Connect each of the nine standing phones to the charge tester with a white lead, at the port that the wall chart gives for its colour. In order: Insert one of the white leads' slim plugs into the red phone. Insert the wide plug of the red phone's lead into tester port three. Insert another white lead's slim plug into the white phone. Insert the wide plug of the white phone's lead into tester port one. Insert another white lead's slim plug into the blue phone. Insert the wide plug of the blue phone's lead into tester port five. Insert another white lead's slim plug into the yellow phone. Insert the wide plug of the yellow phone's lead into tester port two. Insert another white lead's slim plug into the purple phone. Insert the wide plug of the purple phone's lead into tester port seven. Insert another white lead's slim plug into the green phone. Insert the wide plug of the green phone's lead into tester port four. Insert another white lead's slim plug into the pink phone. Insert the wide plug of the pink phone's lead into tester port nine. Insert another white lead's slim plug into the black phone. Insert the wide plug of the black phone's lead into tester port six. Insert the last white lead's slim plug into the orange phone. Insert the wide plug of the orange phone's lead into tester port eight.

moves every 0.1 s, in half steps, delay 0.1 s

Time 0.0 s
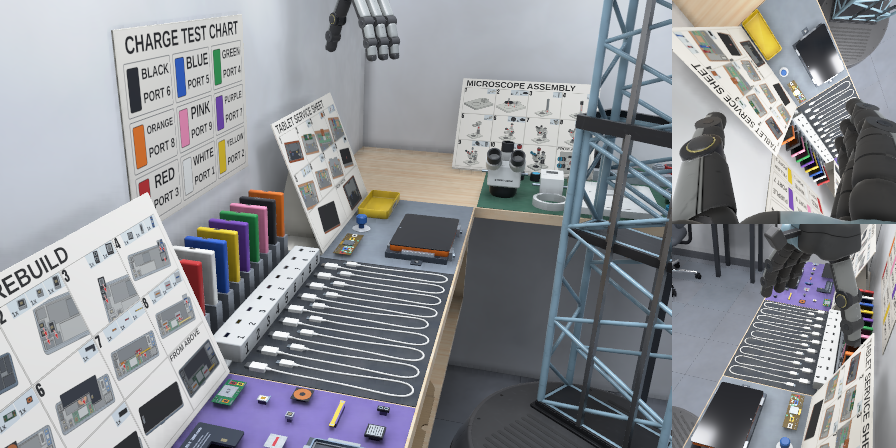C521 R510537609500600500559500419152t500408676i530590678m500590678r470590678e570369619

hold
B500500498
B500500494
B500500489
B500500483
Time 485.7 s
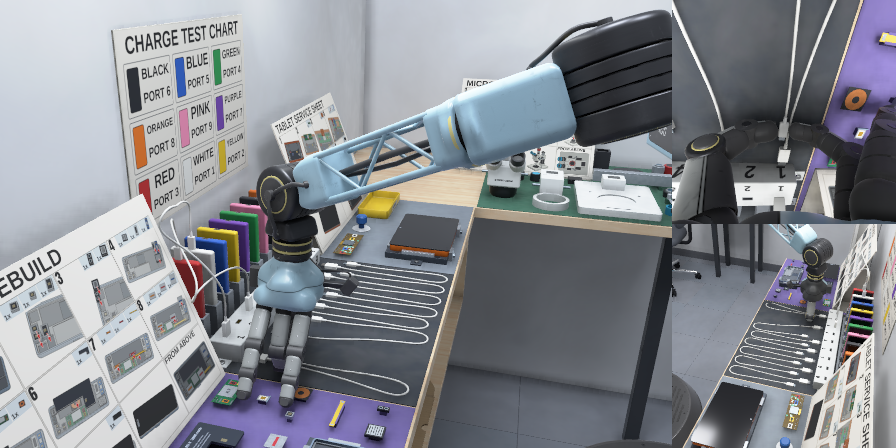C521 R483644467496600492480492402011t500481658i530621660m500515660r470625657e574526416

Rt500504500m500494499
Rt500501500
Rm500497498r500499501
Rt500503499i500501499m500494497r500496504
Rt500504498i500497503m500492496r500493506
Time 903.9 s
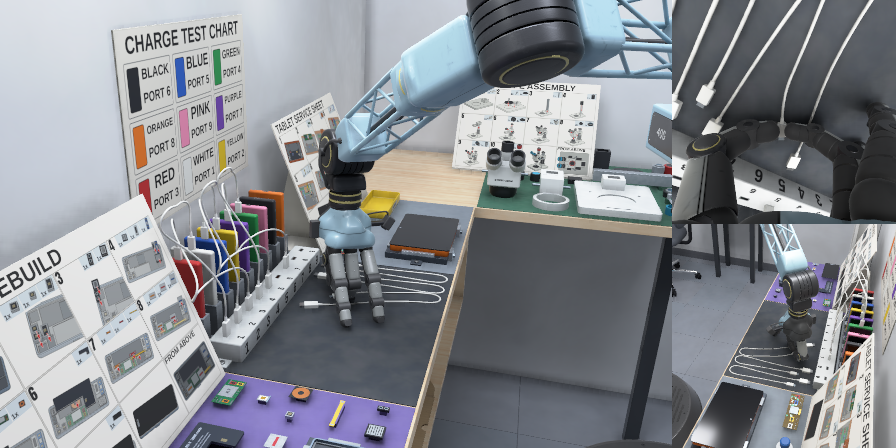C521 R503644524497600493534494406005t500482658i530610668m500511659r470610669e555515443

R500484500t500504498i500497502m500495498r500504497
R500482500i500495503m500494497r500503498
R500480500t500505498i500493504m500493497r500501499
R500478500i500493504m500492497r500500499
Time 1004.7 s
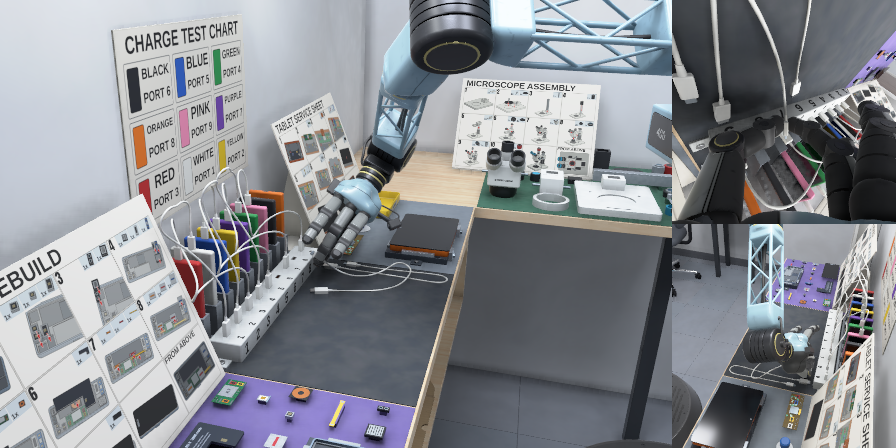C521 R494631543448566446507440420000t500489674i530602673m500513676r470594676e541517489

R506482499i500496502
hold
hold
hold
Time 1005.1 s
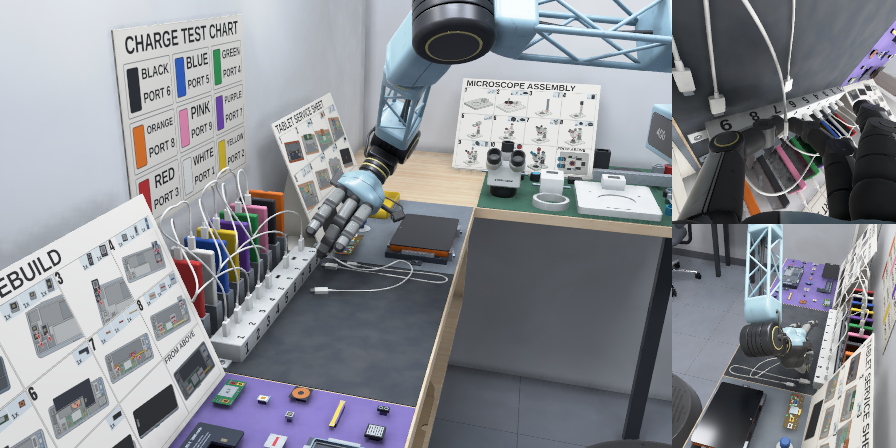C521 R495627543448566446507440420000t500489674i530598675m500513676r470594676e542514488

Ri500498501
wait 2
R506478499492512486500e503478494
R510458497483524470500e507460487
R510452497480530468500e508448491
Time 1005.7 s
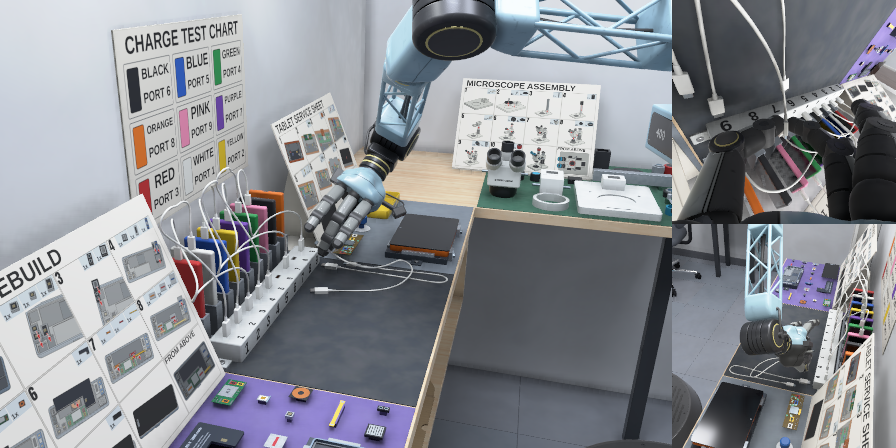C521 R496624543450567446498436423000t500489674i530596676m500513676r470594676e542512487

R508462498482534471500
R505466502483538478500
R504466500482540480500
R502470499481542483500
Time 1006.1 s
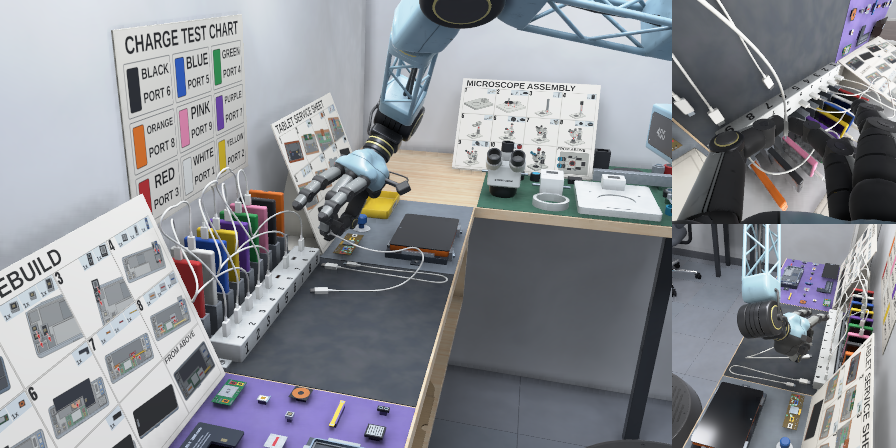C521 R498616542449569449466430438000t500489674i530596676m500513676r470594676e544501485

R500474500480542486500e513456490
R500474500481542488500e513460490
R497474499480542488500e514458492
R498478501481544490500
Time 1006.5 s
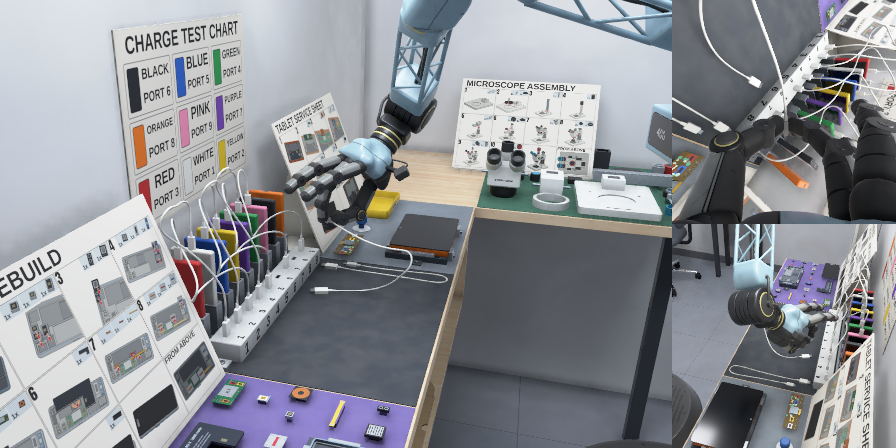C521 R497610543441568457442427463000t500489674i530596676m500513676r470594676e547491484

R498480501480544493500
R496478500479544496500
R497480502479544496500e517462493
R497482502478542498500
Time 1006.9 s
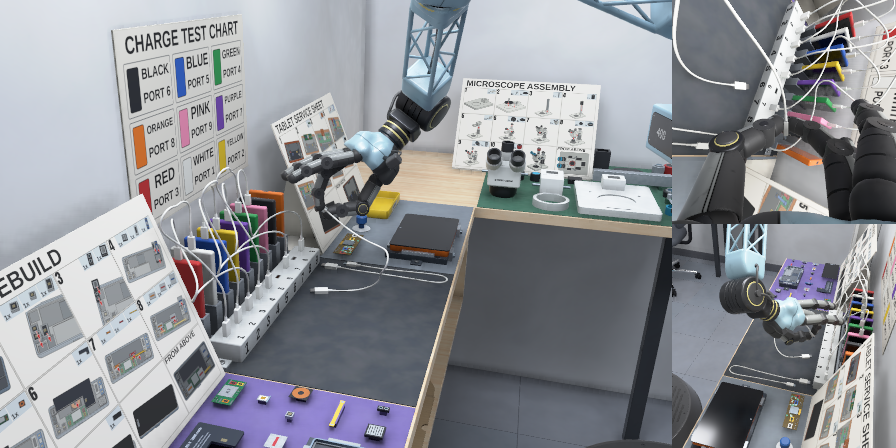C521 R496606543432565467432427497000t500489674i530596676m500513676r470594676e550481483

R496482500479542500500
R494484501478544501500
R494484501477544504500e517468493
R491484500478542506500e516474491
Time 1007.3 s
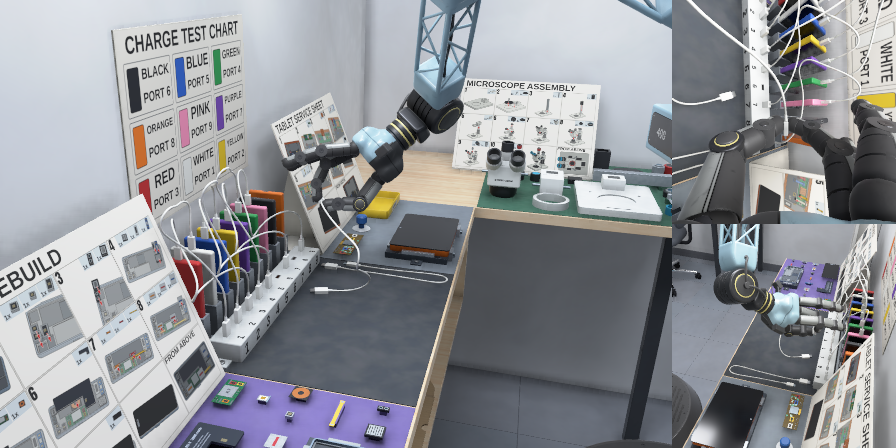C521 R495602544423561480436430531000t500489674i530596676m500513676r470594676e554473483

R493486499478542506500e516472491
R492486502477542508500e512476493
R492486502476542511500e510482494
R489488501476540514500e509486492
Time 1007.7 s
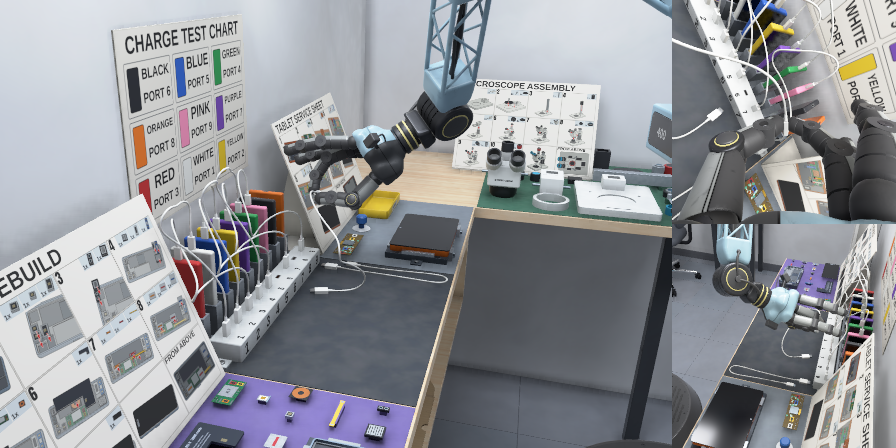C521 R493599544416554495454435561000t500489674i530596676m500513676r470594676e557467482

R489488501477540516500
R488488502478538517500
R487490501477538520500
R488492502476536523500
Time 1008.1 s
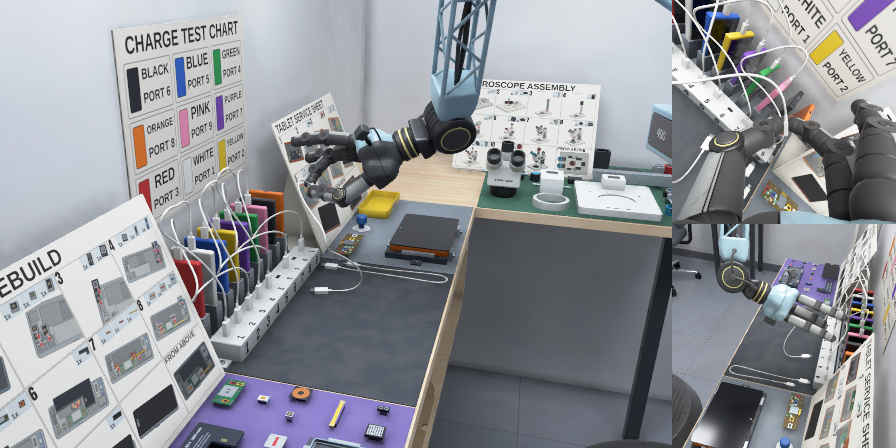C521 R490596545411545511482445581000t500489674i530596676m500513676r470594676e559465481

R486492503475534525500e492516493
R483494503476532530500e487524493
R482496501477528532500
R481496504477524536500
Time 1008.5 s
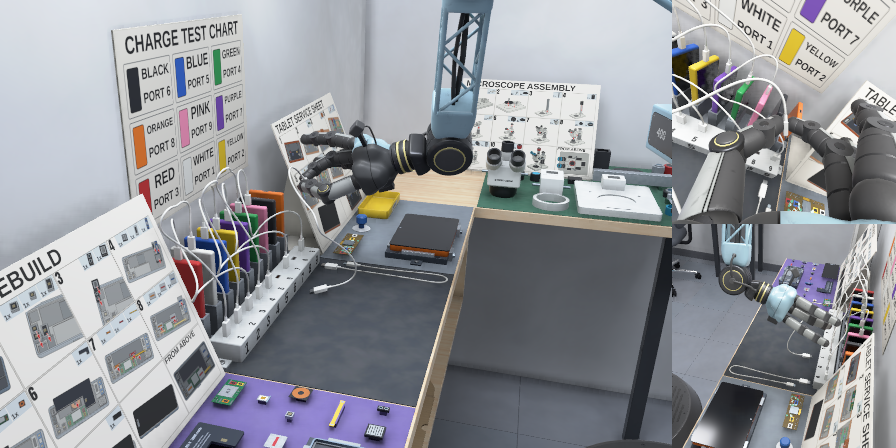C521 R487594546409531527514461591000t500490674i530596676m500513676r470594676e558467480

R481496506476520539500
R481502506476514539500e470554524
R480502505475506542500e467562528
R481506506476498543500
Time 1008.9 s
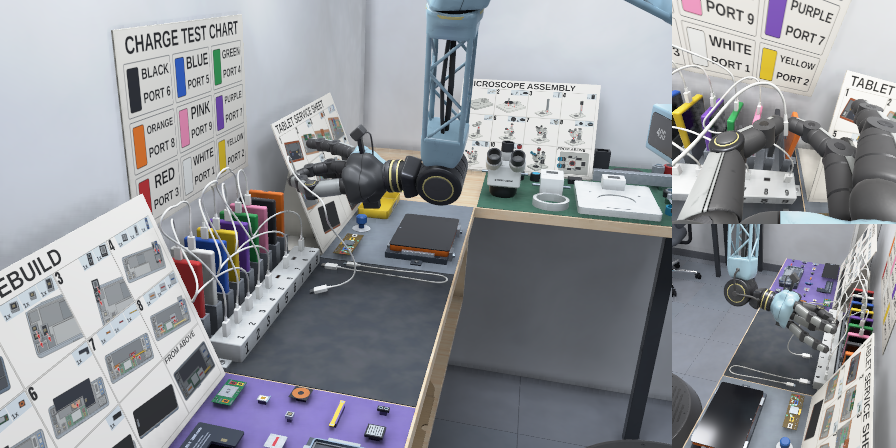C521 R483593548407511535533485593000t500490674i530596676m500513676r470594676e553475484

R483508507480494541500
R490506506488494527500
hold
hold
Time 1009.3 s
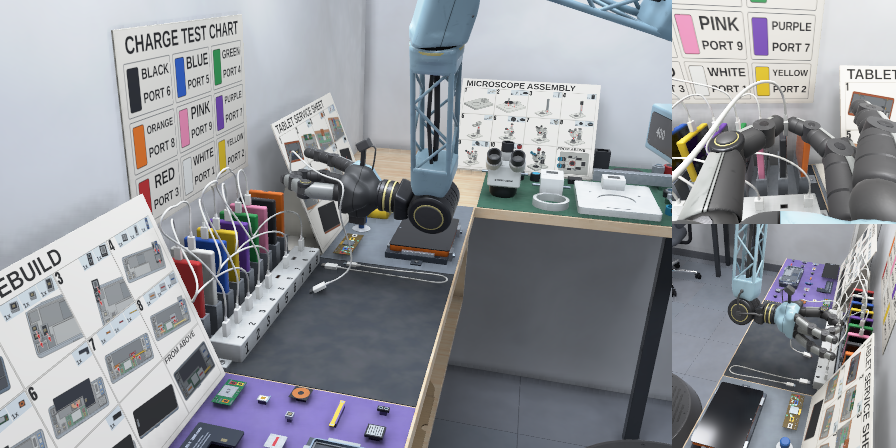C521 R480594549406493533532505594000t500490674i530596676m500513676r470594676e547488492

hold
R500500500500500500500
hold
Ri500495502m500468482r500495501
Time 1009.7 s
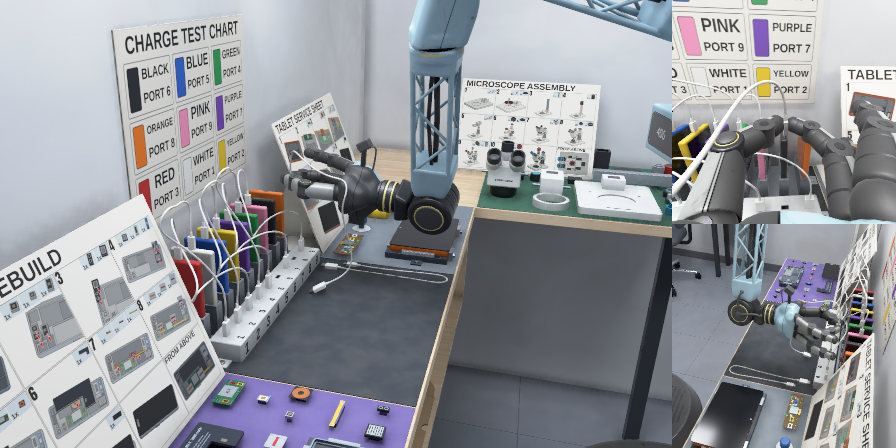C521 R480594548406493532532505595000t500490674i530596676m500513676r470594676e547488492

Ri500499500r500496501
Rr500496501
Ri500500499r500496501
Ri500499500
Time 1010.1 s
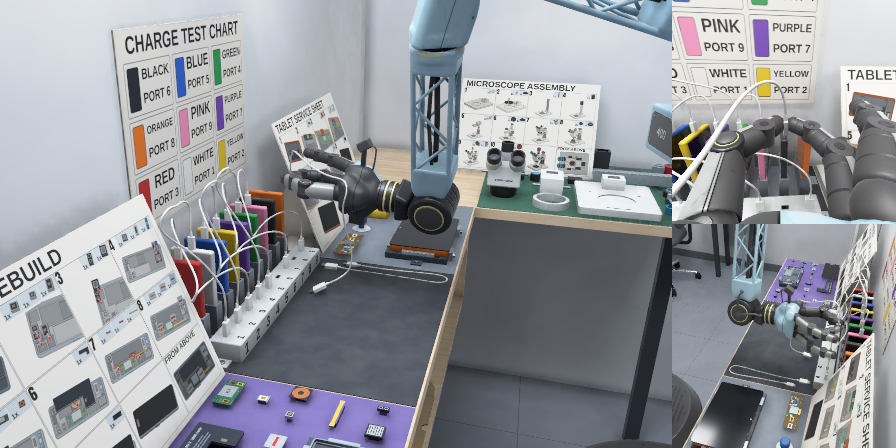C521 R480594548406493532532505595000t500490674i530594677m500513676r470590677e547488492

Ri500497500r500496500
Ri500496501r500496500
Rr500496500
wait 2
Ri500496501r500494500
hold
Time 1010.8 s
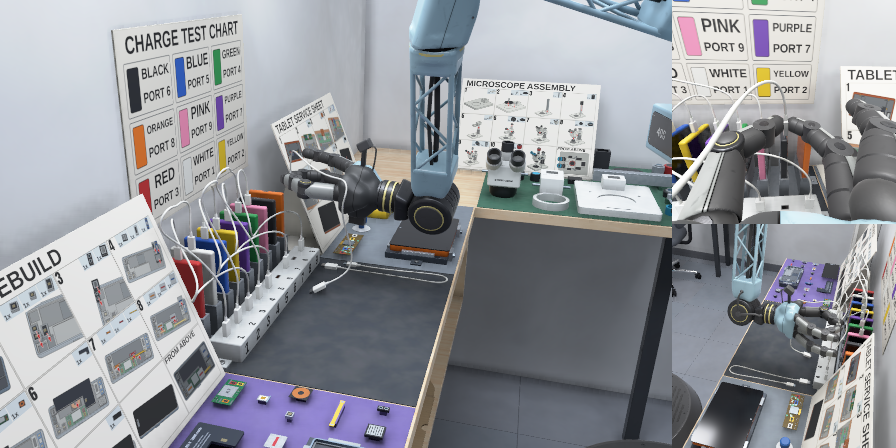C521 R480594548406493532532505595000t500490674i530590677m500513676r470582678e547488492

Ri500496500r500494500
Ri500496500r500494500
Ri500496500r500494500
Ri500495501r500494500
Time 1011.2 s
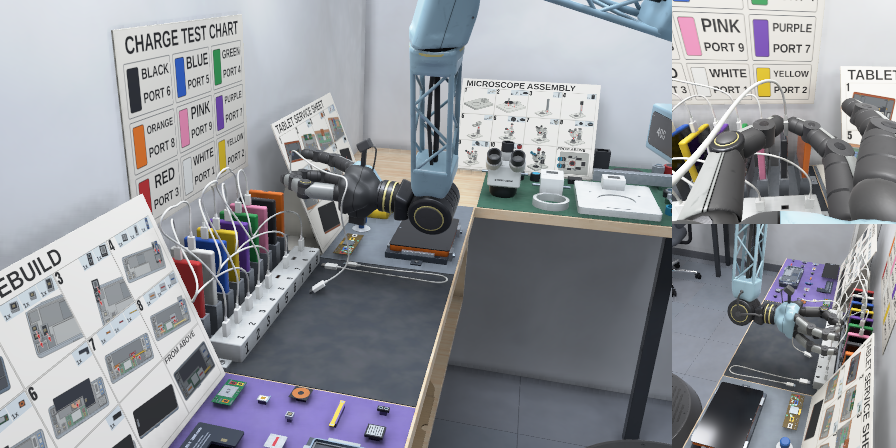C521 R480594548406493532532505595000t500490674i530584678m500513676r470574678e547488492

Ri500494500
hold
hold
Ri500494500r500499500
Ri500494500
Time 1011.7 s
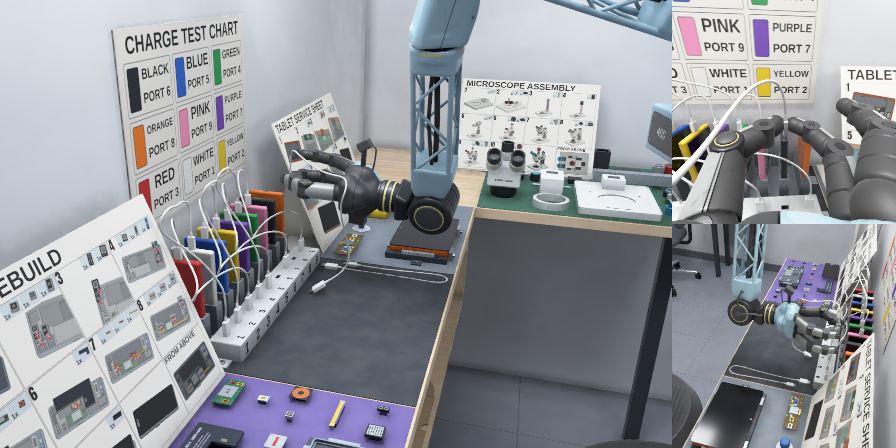C521 R480594548406493532532505595000t500490674i530577678m500513676r470569678e547488492

Ri500494500
Ri500495500
hold
hold
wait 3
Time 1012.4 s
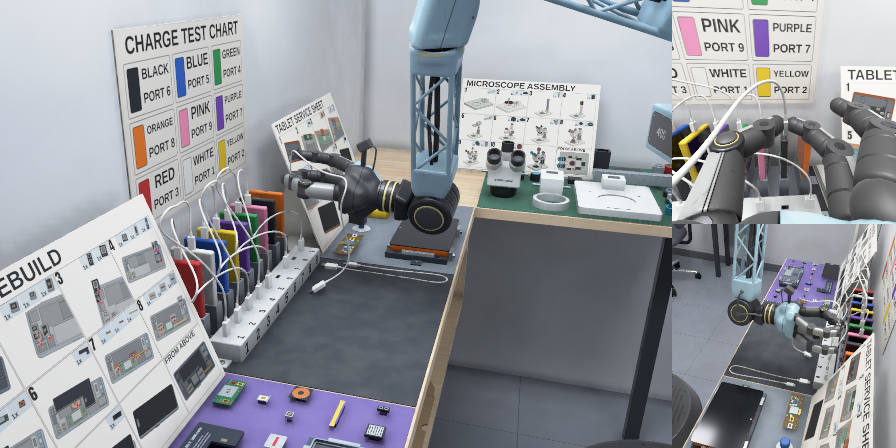C521 R480594548406493532532505595000t500490674i530569678m500513676r470569678e547488492

R460500511
R425500522e497506511
R426500523e498508508
R449500515
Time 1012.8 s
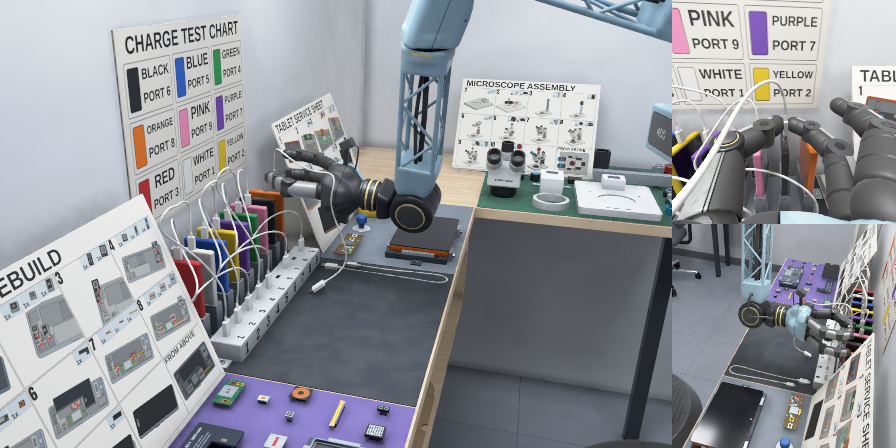C521 R470594551406492532532505595000t500490674i530569678m500513676r470569678e546489494

R467498507
R478500506
R489500501
hold
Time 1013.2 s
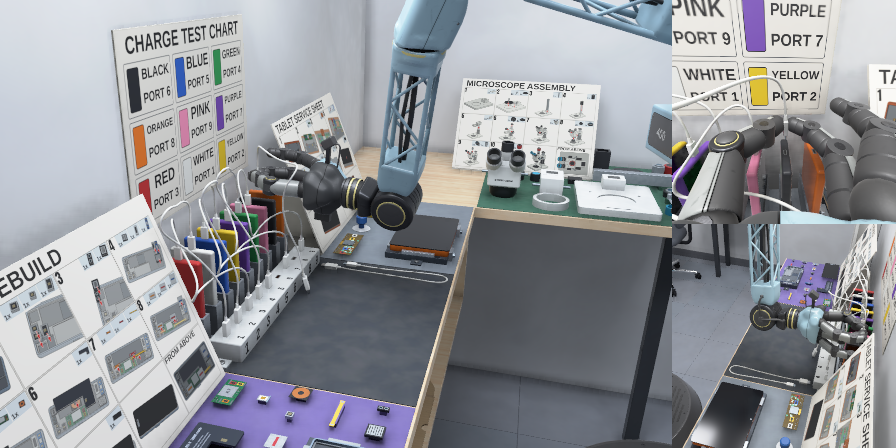C521 R463594553406492532532505595000t500490674i530569678m500513676r470569678e546491495

R500498500
hold
hold
hold
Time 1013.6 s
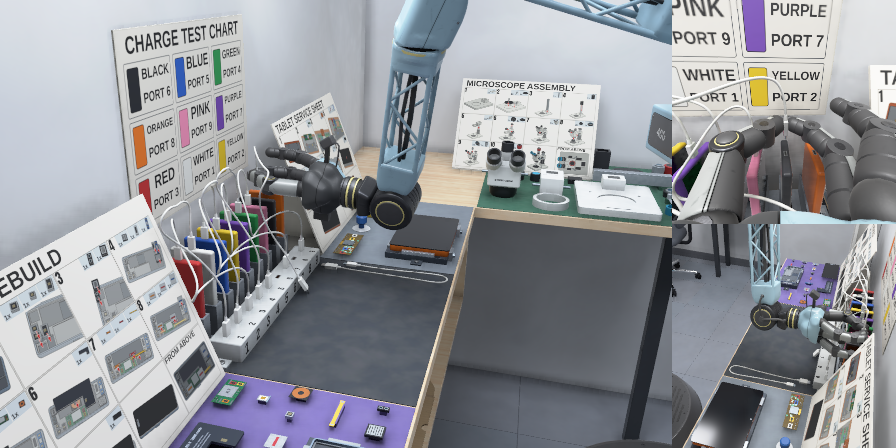C521 R463594553406493532532505595000t500490674i530569678m500513676r470569678e546490495

hold
hold
hold
hold
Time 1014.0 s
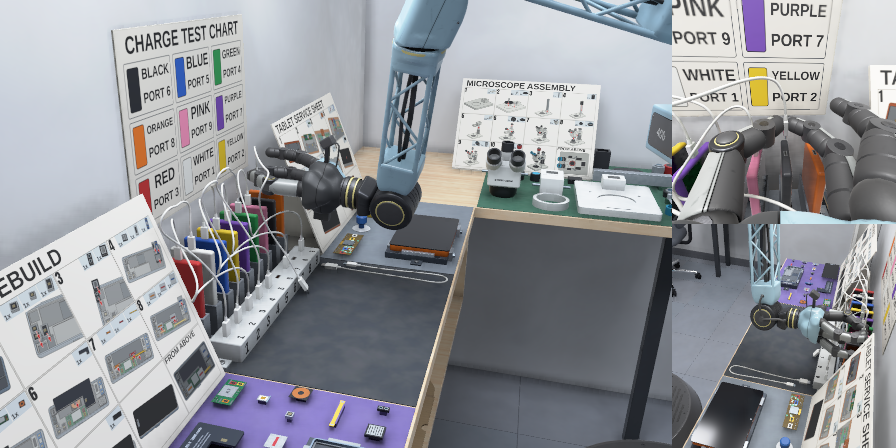C521 R463594553406493532532505595000t500490674i530569678m500513676r470569678e546490495

hold
R501508502498496497500
R503518501497492495500
R502522503496492493500
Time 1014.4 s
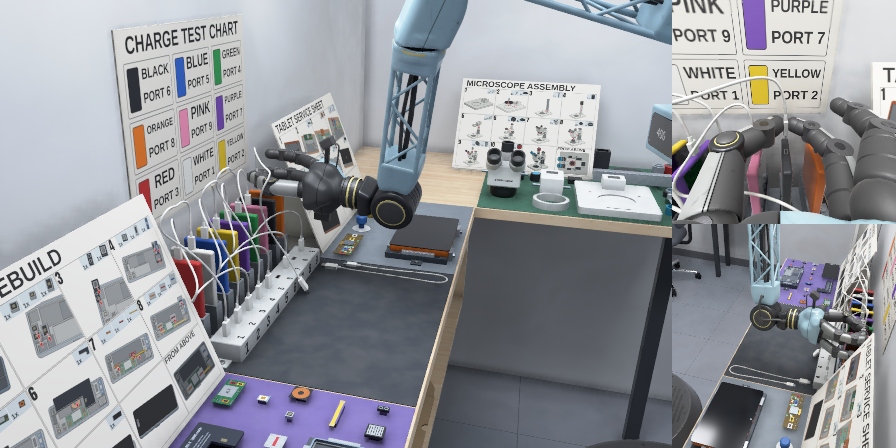C521 R463595553405494531530505595000t500490674i530569678m500513676r470569678e546490496

R502520503496492493500
hold
hold
R500500500
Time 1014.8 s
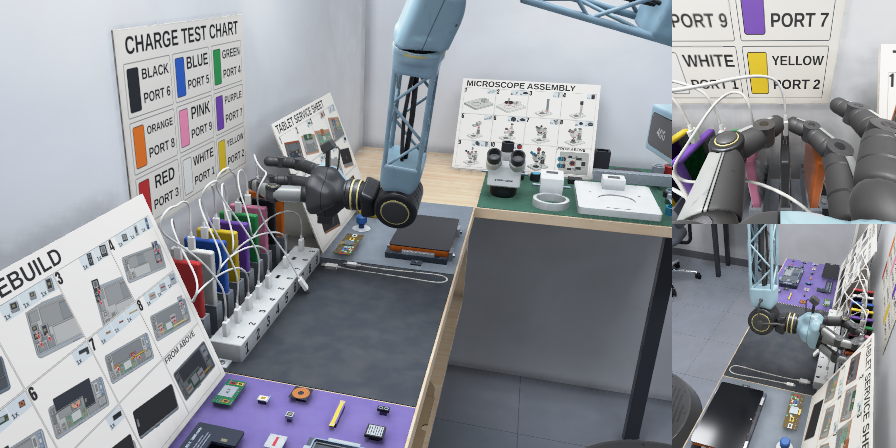C521 R463598554404498527526506596000t500490674i530569678m500513676r470569678e545491498

hold
hold
R500500500500498500500
hold
hold
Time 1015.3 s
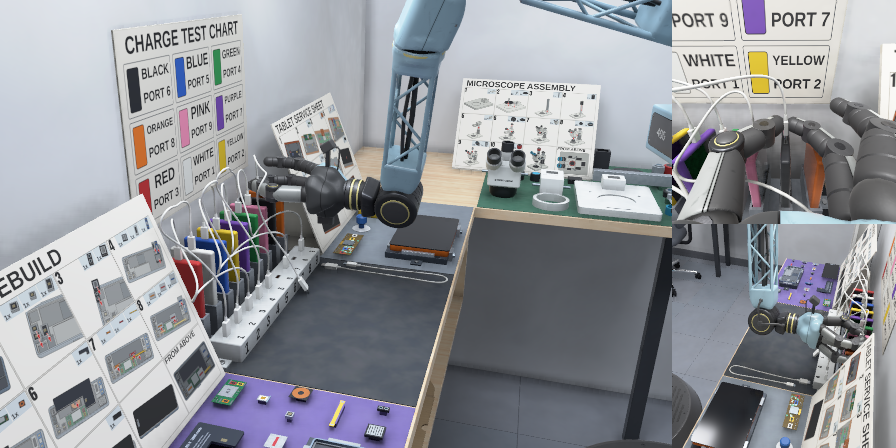C521 R463598554403498526526506596000t500490674i530569678m500513676r470569678e545491498

R499498498502514499500
R499496494503526498500e505488465
R500498491502522499500
hold
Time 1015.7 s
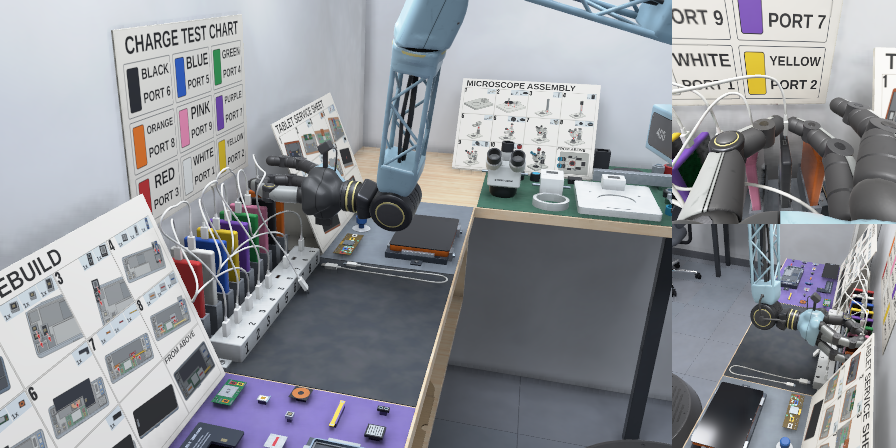C521 R463598553407498536536504593000t500490674i530569678m500513676r470569678e546490495

hold
hold
hold
hold
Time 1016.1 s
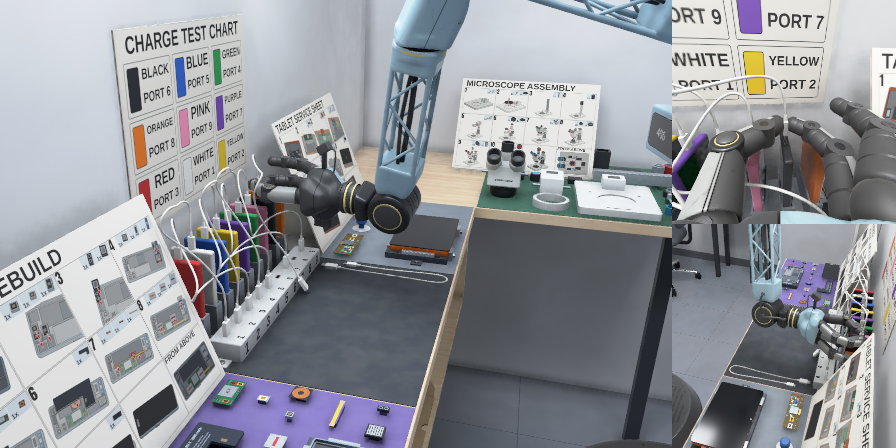C521 R463598553408498538538504592000t500490674i530569678m500513676r470569678e546490493

hold
R503502501500494500500
R504508500501488502500
R505510502501490502500
R500506500
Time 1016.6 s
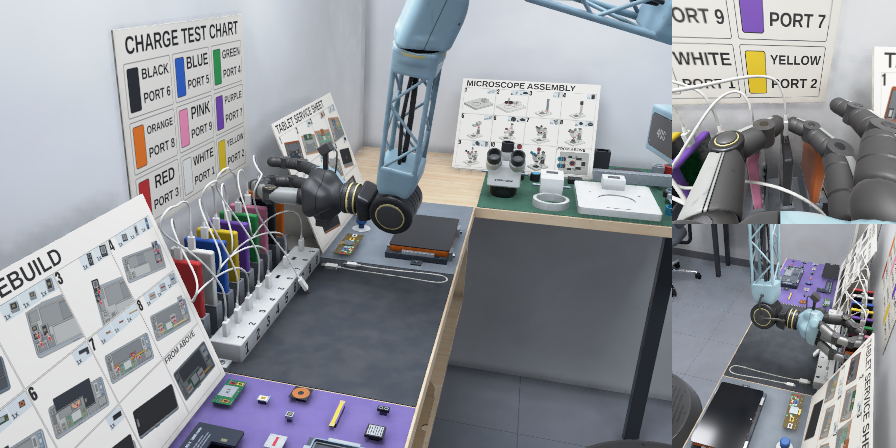C521 R464599553406498534534504594000t500490674i530569678m500513676r470569678e546491494

R499502498
R500502500
hold
hold
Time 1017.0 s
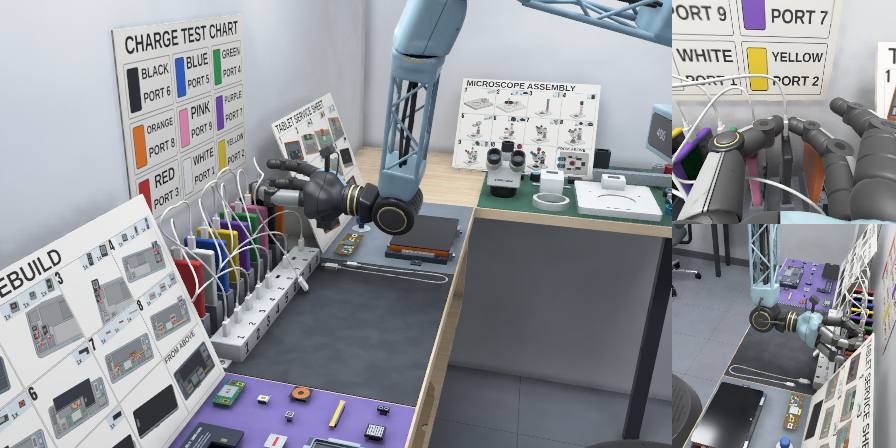C521 R464600553405498533532504594000t500490674i530569678m500513676r470569678e545493495

hold
R498500501
R498502501
R498504504
hold
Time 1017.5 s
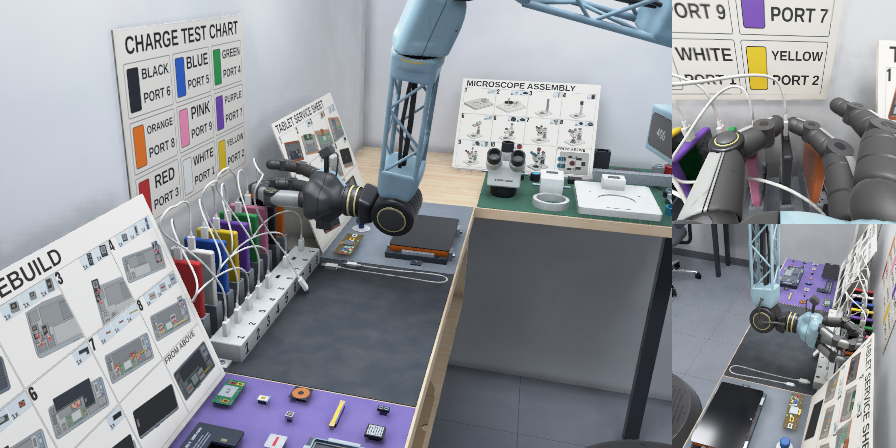C521 R463600553405498533532504595000t500490674i530569678m500513676r470569678e545493495

R498502501
R497500499
hold
R500500500
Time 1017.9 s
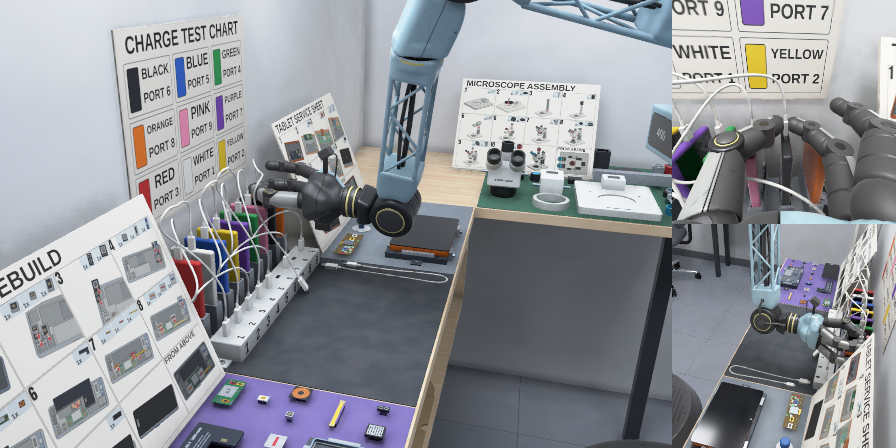C521 R463600553405498533532504594000t500490674i530569678m500513676r470569678e545494495

hold
R500502500
R500504500
R502506499
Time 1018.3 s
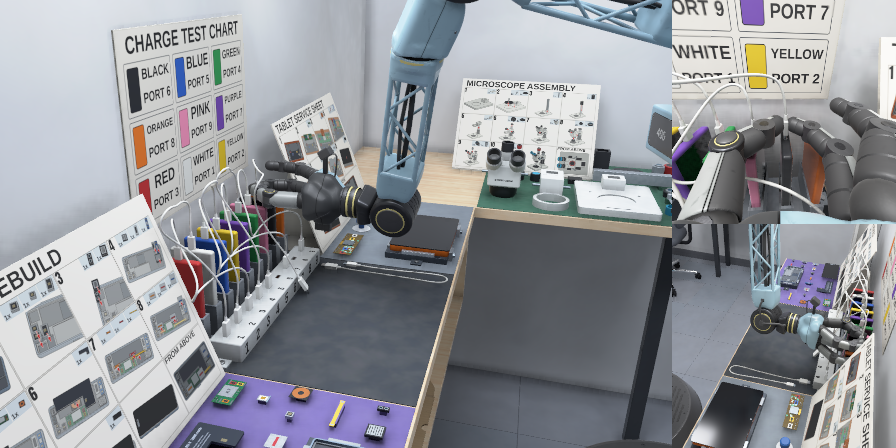C521 R463601553405497533532504594000t500490674i530569678m500513676r470569678e545494495

hold
hold
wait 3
R503508501
R503512501
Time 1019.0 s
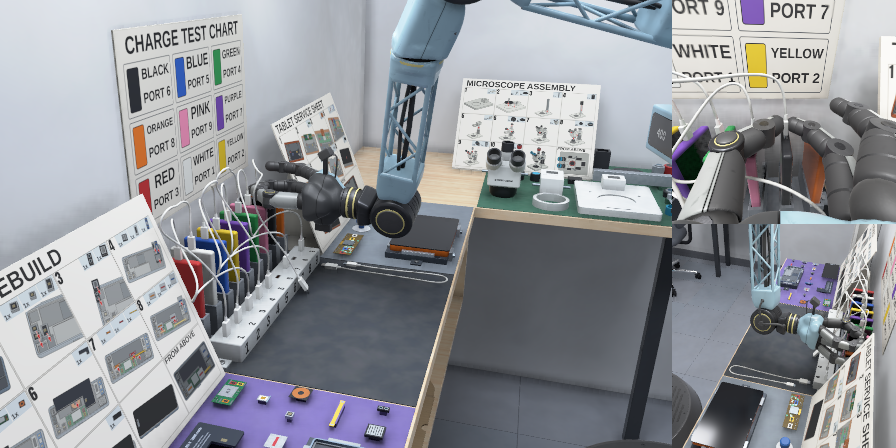C521 R463601553405497533532504594000t500490674i530569678m500513676r470569678e545494496

R502514499
R502516499
R502518499
R504518500
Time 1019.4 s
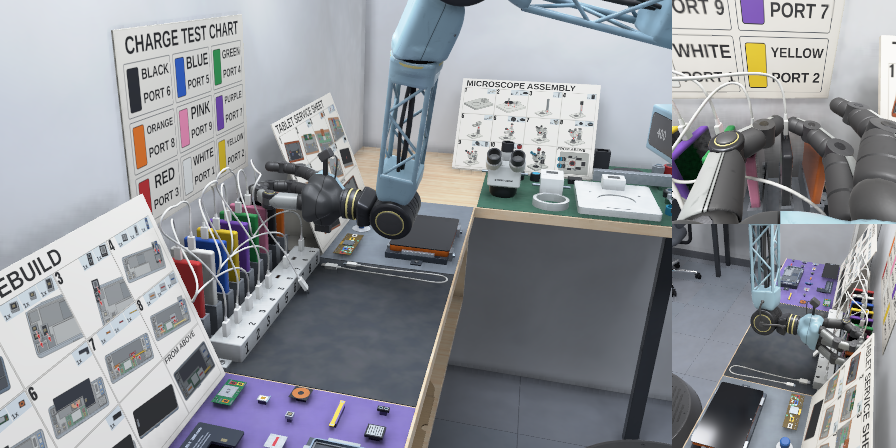C521 R463601553406497533532504595000t500490674i530569678m500513676r470569678e545495496

R504518500
hold
hold
hold
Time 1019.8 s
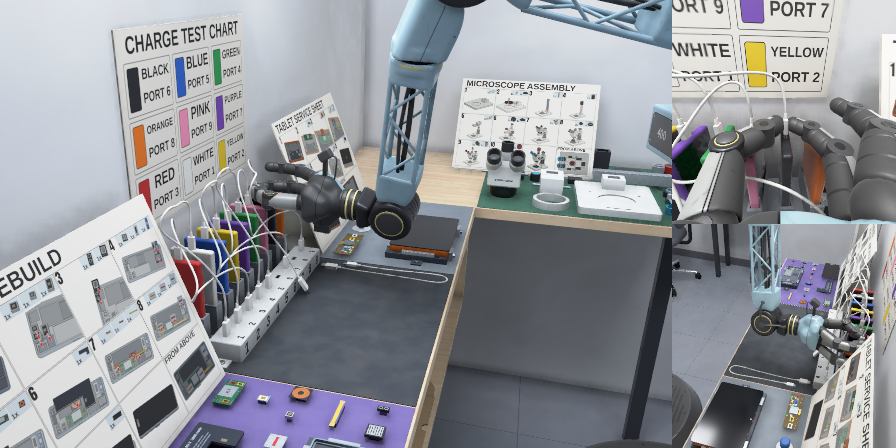C521 R463601554406496533532504595000t500489674i530569678m500513676r470569678e544495496

R506508499
R506500499
R503500498
hold
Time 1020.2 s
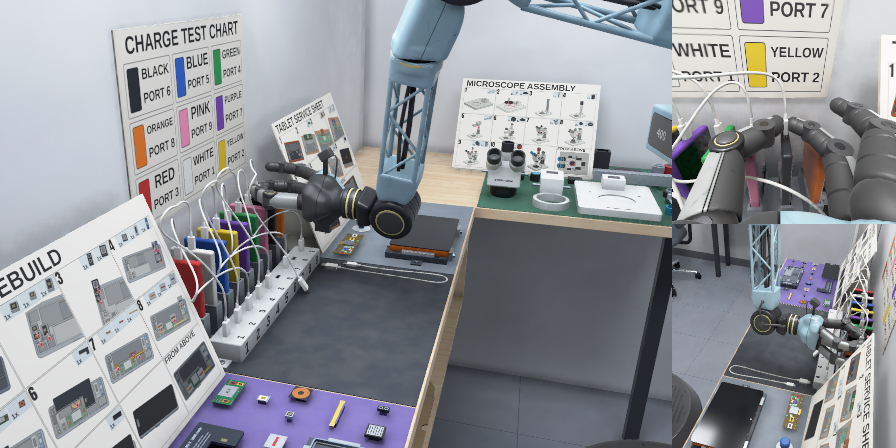C521 R463601553405497533532504595000t500490674i530569678m500513676r470569678e545494496

hold
hold
hold
R503498501
R503494501
